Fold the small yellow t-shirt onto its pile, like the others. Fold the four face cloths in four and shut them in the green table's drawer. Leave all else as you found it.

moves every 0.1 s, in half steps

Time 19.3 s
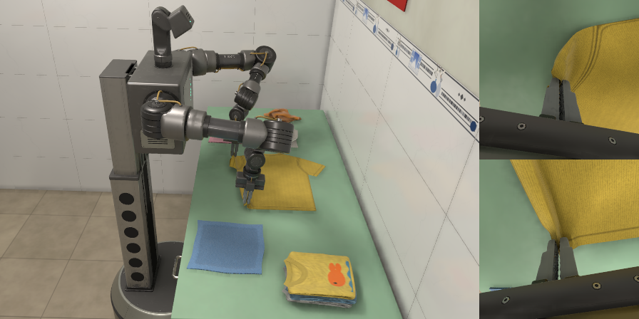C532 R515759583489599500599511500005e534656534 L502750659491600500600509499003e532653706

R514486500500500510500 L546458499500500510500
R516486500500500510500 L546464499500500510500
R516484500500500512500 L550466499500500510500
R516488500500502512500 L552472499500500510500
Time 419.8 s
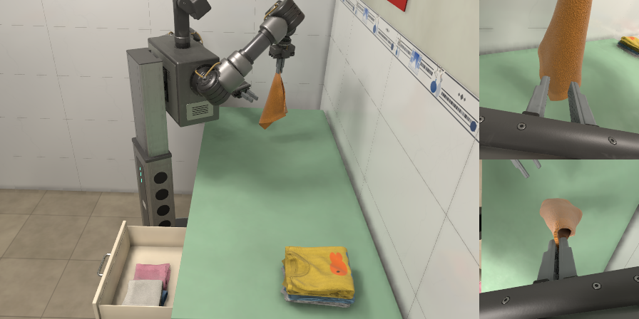C532 R551670714496600508588500547003e547590646 L526716740572526435433500426028e436664819

hold
hold
hold
hold
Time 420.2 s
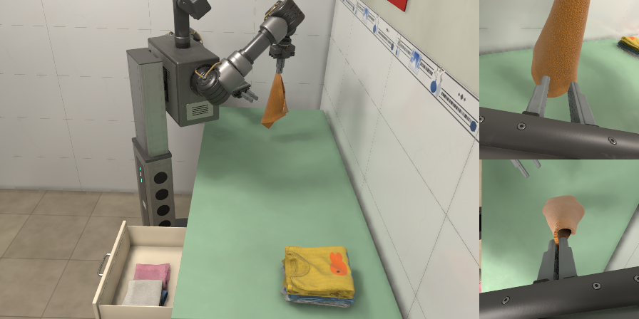C532 R551670714496600508588500547003e547590646 L526716740572526435433500426028e436664819

hold
hold
hold
hold
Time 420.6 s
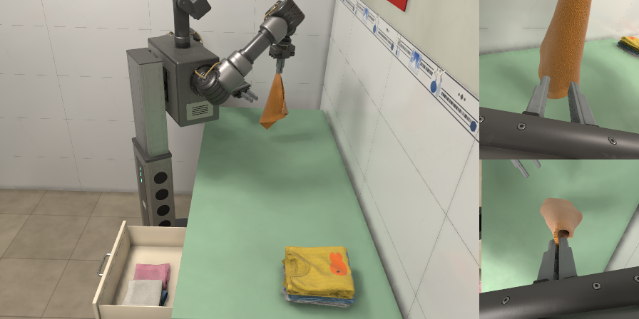C532 R551670714496600508588500547003e547590646 L526716740572526435433500426028e436664819

hold
hold
hold
hold
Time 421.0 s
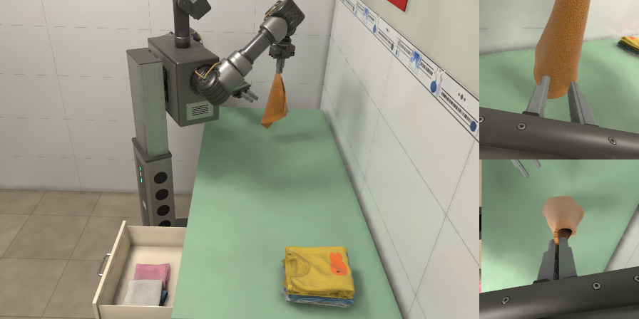C532 R551670714496600508588500547003e547590646 L526716740572526435433500426028e436664819

hold
hold
hold
hold
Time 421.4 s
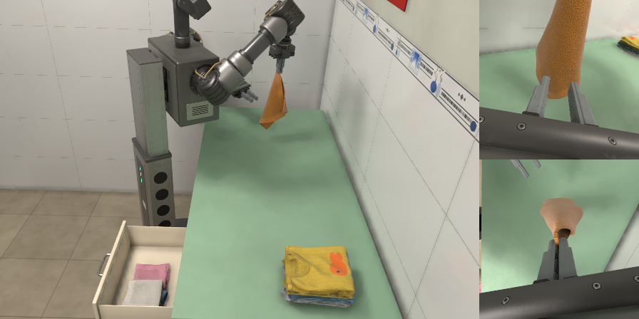C532 R551670714496600508588500547003e547590646 L526716740572526435433500426028e436664819

hold
hold
hold
hold
